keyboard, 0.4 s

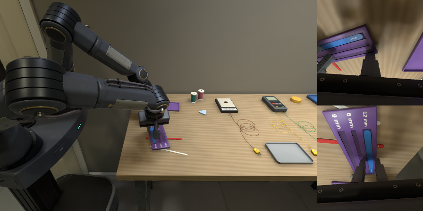R -27 483 578, -9 89 44, -98 0 -19, 20. L 9 492 663, 43 90 -12, 25 0 97, 0. Camera 515, 0 54 84, 100 0 0

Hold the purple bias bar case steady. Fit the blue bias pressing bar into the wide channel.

R> d5 r46 s27 z37
